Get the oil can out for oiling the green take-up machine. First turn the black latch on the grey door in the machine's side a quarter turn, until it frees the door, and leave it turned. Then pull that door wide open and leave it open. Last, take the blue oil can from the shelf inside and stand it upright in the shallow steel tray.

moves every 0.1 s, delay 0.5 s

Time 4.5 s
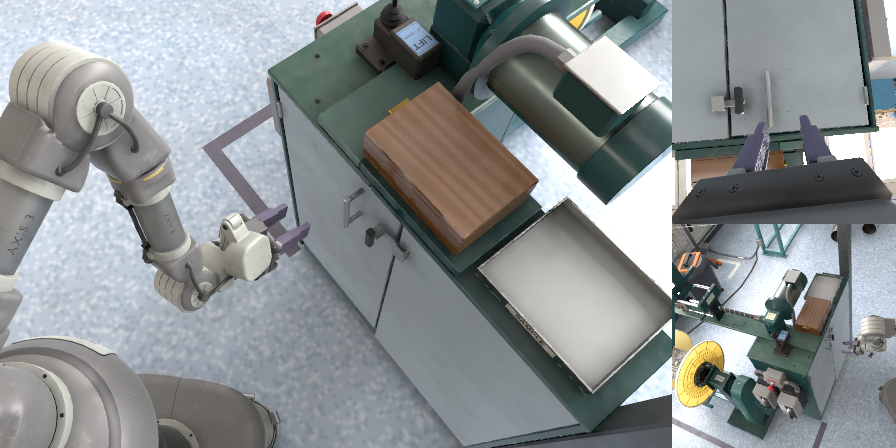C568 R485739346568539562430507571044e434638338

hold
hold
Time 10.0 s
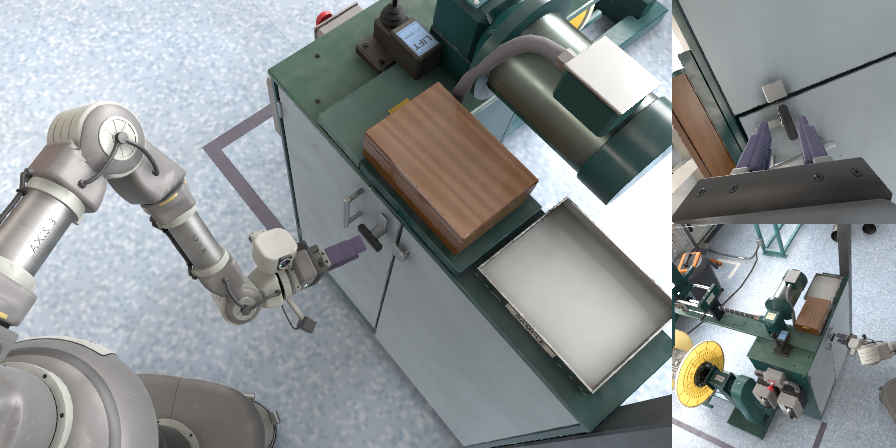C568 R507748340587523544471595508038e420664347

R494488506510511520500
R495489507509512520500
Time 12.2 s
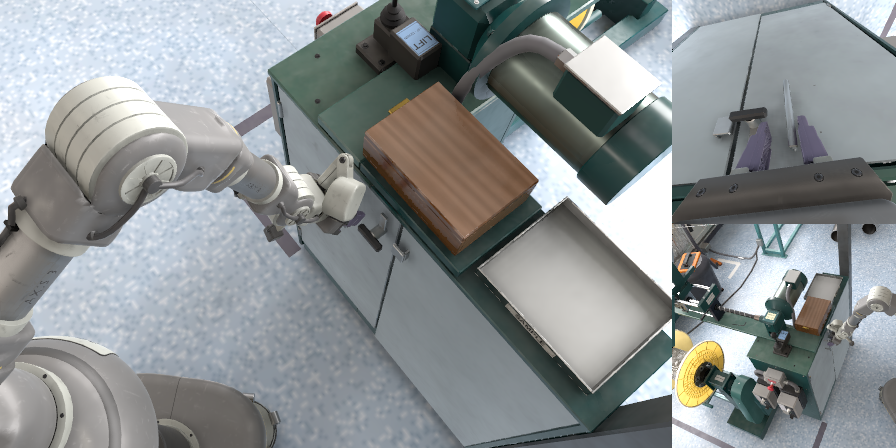C568 R505744357540586530439501579038e452619315

hold
hold
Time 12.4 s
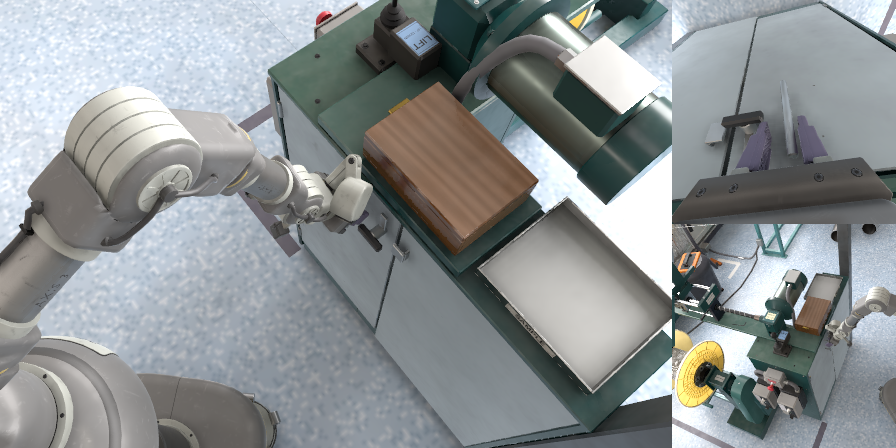C568 R506747359539587530440500580038e453621315

hold
R496500493500503500500
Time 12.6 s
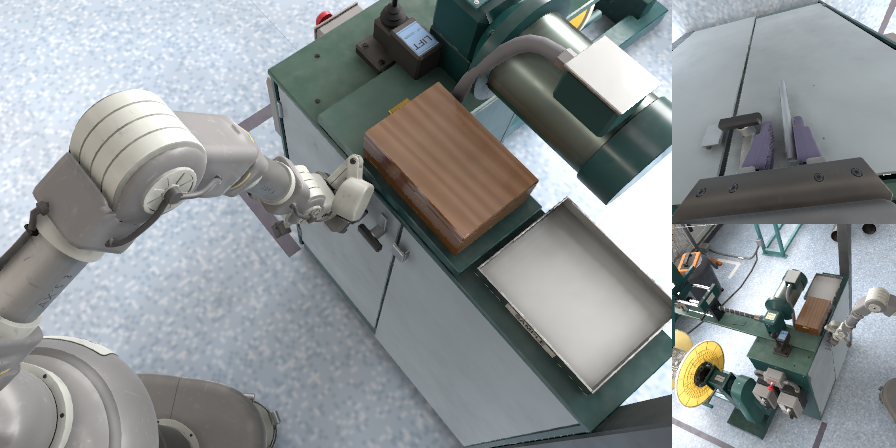C568 R505747360539587530439500579015e452622316

R486500491500507500500
R471500486500514500500
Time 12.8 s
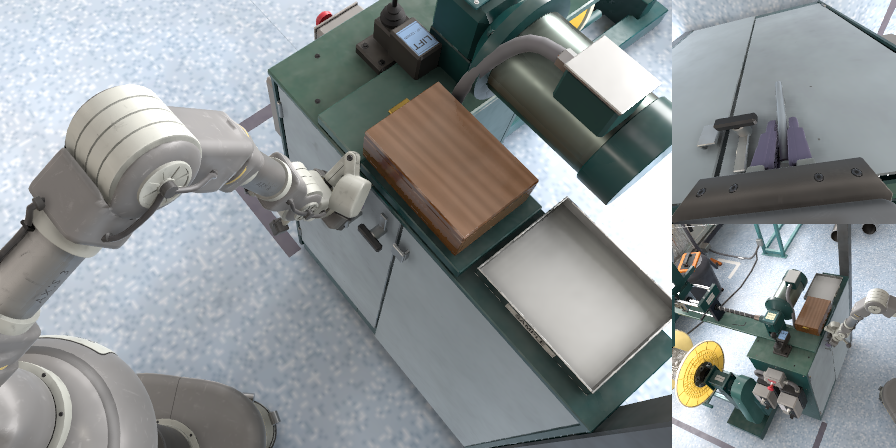C568 R505747360540587530439500579016e452622316

R456500479500519500500
R448500478500523500500
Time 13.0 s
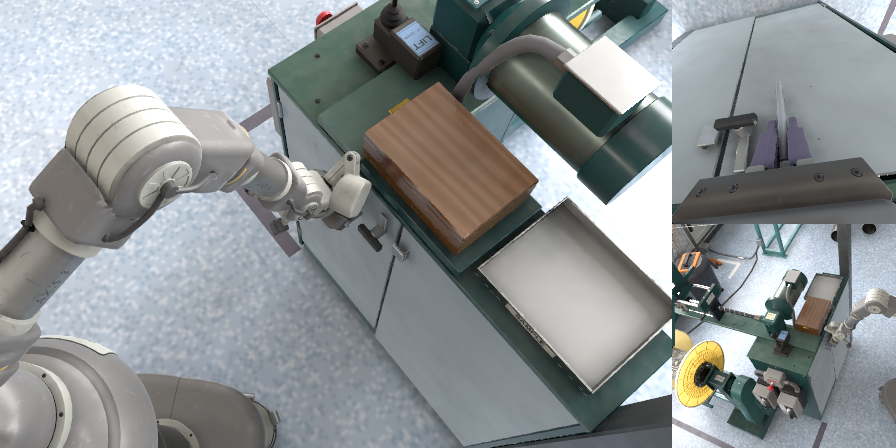C568 R505747360540587530439500579016e452622316

R445500481500524500500
R443500485499525500500e440494535
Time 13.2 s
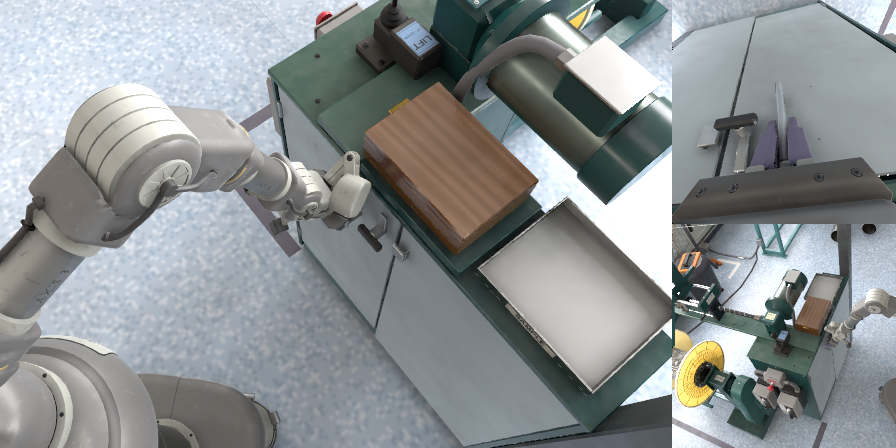C568 R505747360540587529441500581016e451621317

R441500489499525500500e433498536
R441500494499525500500e423503536
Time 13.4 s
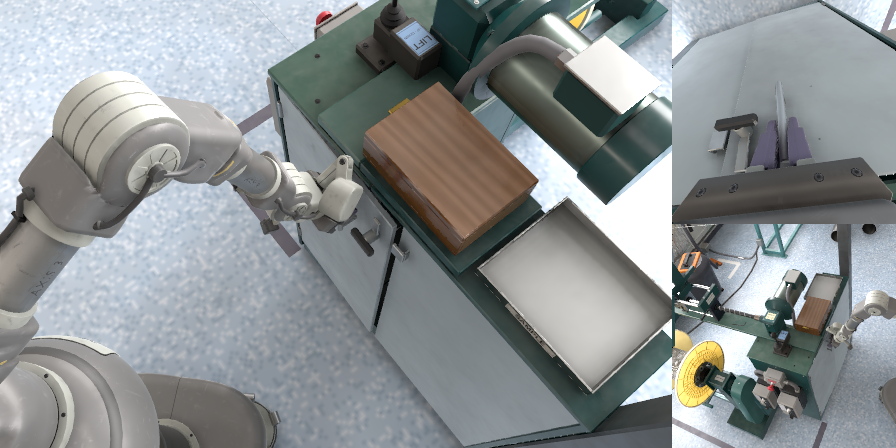C568 R499747356543587525450500586016e445619321

R441501497499525501500e407511537
R445501501499523500500e386526537
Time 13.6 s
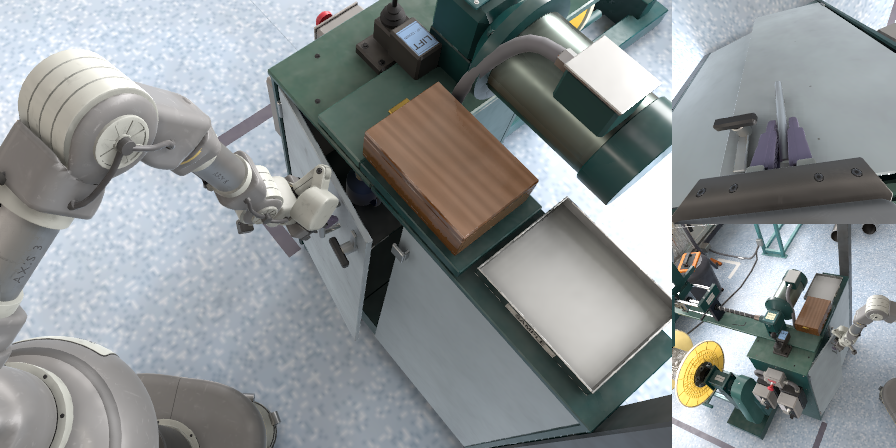C568 R490747353546586519462500592016e437617327

R449502504500522500500e365546532
R451502509501521500500e357567520
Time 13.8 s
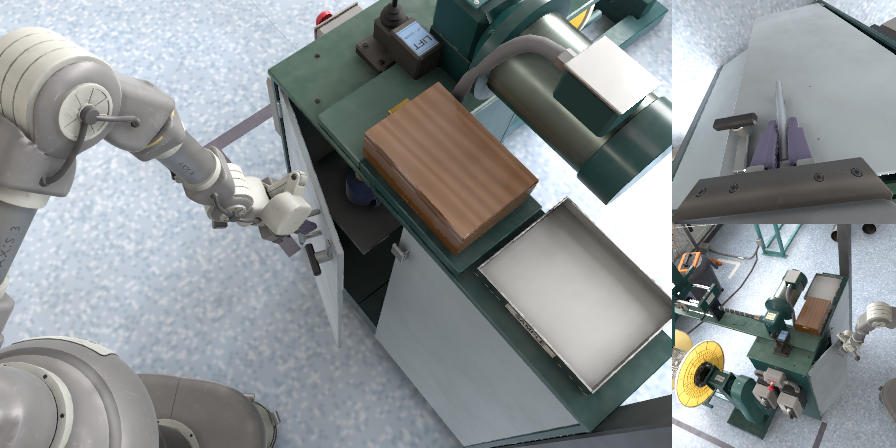C568 R478747350549587511479500598016e427616332

R449501514501522499500e366577503
R447501518500523499500e388574489
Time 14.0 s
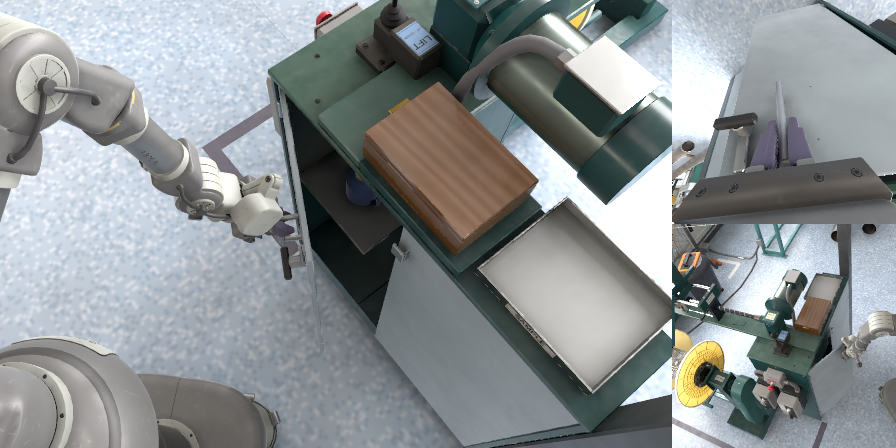C568 R471747350550587505490500599016e414617338

R446501523500524499500e413564481
R448501527500525499500e440550481
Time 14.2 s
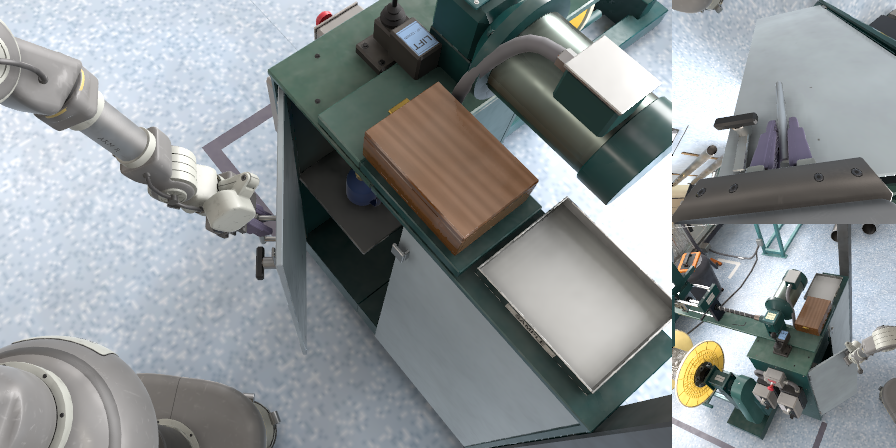C568 R462747350549587498503501600016e393622344

R450501531500525500500e460540484
R452501534500525500500e479531491
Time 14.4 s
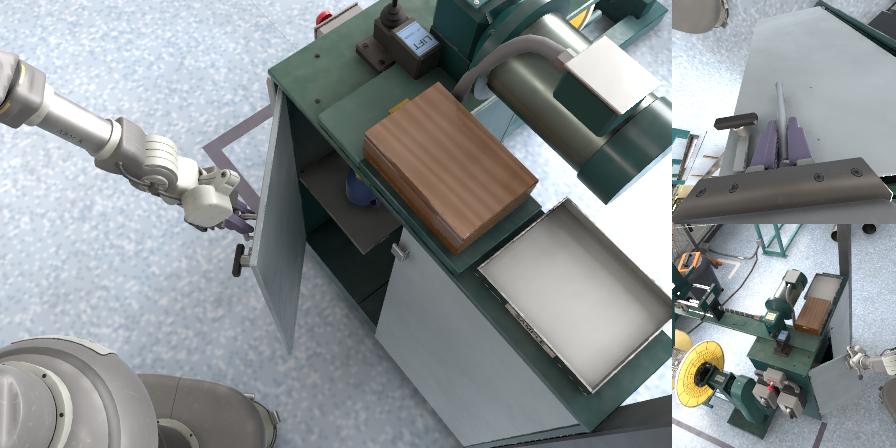C568 R452747352548587491518500598016e369634346

R455501538500524500500e492526497
R458501542500524500500e503521503
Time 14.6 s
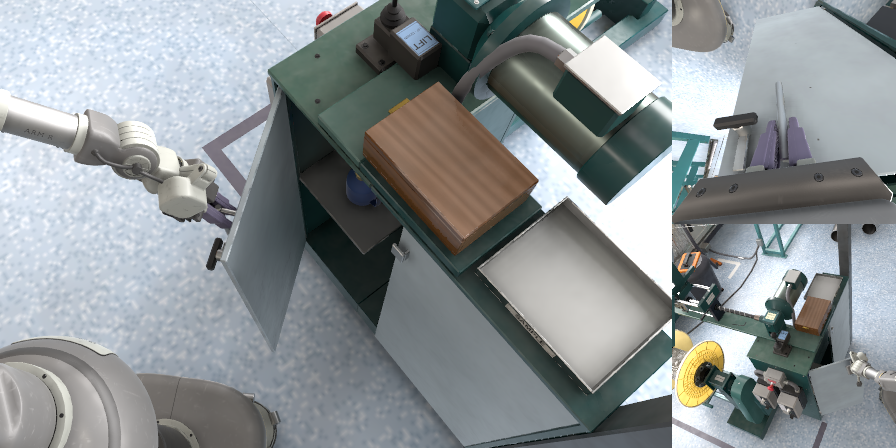C568 R443747356547587484532500595016e353645343

R461501545501525500500
R465501547501525501500
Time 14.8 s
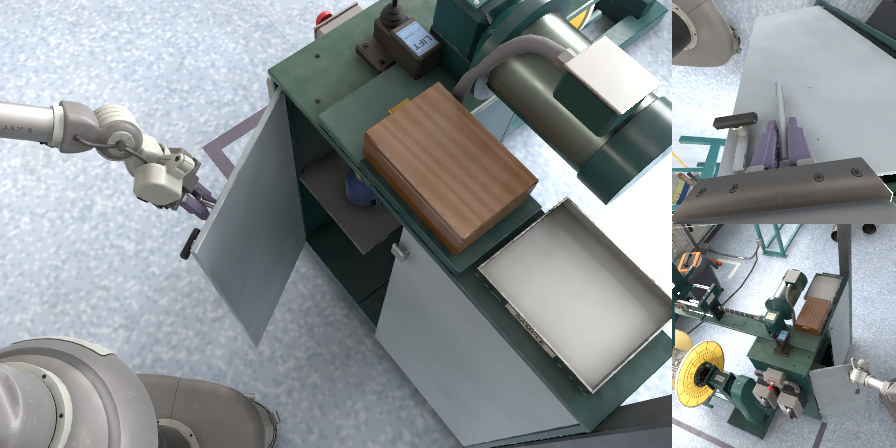C568 R435747360544587477546500589016e345653340

R469501549501525501500
R475501546501522501500
